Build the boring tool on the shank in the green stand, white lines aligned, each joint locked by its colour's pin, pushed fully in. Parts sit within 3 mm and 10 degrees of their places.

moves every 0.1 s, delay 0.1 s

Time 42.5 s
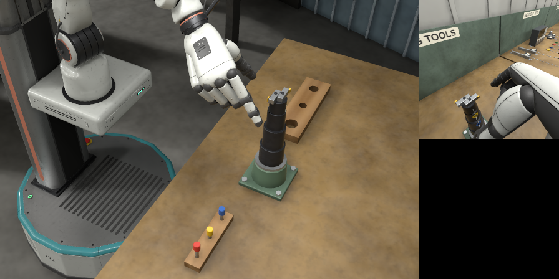C545 R523692482560580502502501400098t521484675i522645677m509562606r486557593l469556584e404637584

R498501497499499502500t500503501i500501500
R497505493497498505500t500507502i500497501
R495510487495497509500t500512501i500491500
R493515481493496512500t500513501i500488501
R491519475491494516500t500510499i500489499
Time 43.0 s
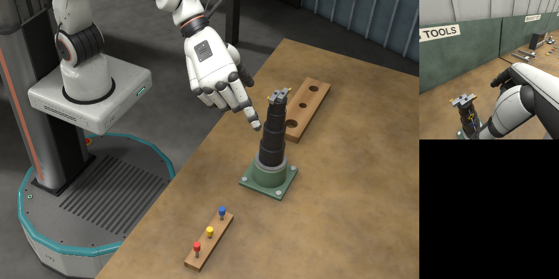C545 R521695477552586499506496400084t522495677i522637679m509562605r486557593l469556584e407638581

R490523470489493520500t499510500i499489500
R489526467488492522500t499511500i499489500
R488528467488492523500t500512500i500487500
R487528467488491523500t500510500i500489500
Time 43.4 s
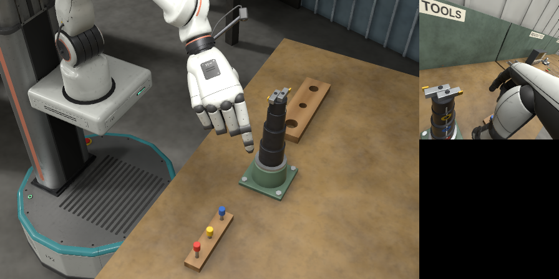C545 R516707463524596489521484404063t521508677i521623678m509562605r486557593l469556584e416640572

R488528467489491524500t500510500i500489500
R487528467490491524500t500510500i500488500
R487528467490491524500t500509500i500488500
R487529467490490525500t500509500i500487500
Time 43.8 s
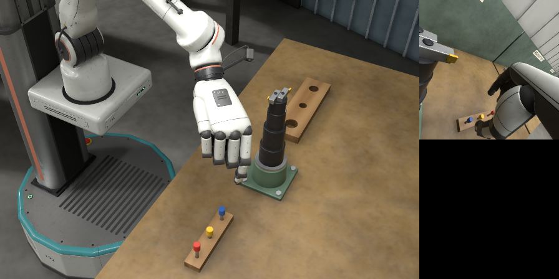C545 R509718450495597477539481410045t521520677i521609678m509562605r486557593l469556584e423643565

R487529468491490525500t500510500i500494500
R486529469491490525500t500511500i500495500
R486527470492490523500t500503499i500494499
R488523475493492520500t501512497i501484496m500500497r500500497l501500498
